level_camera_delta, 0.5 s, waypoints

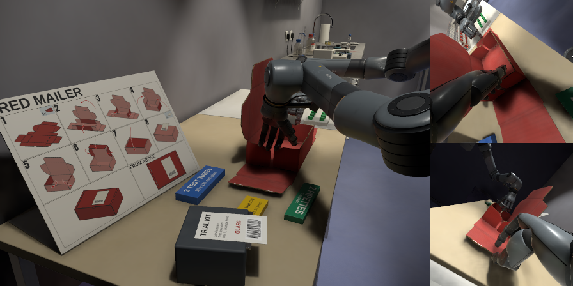R 299 370 1171, -19 89 -42, -37 -46 -80, 8, tips 17 22 123, 24 49 123, 6 44 72, -13 40 64. L 143 340 802, -26 95 -16, -26 -23 -94, 0, tips 67 -95 79, 27 -81 104, 6 -85 110, -16 -79 105. Base. Camera 404, 0 36 93, 100 1 0

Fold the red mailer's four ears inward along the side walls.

R485483469530500485492t501509499i500497500m500500500r500500500 L499510497496500500500t500499500i500499502m500497503r500500500 B500500500
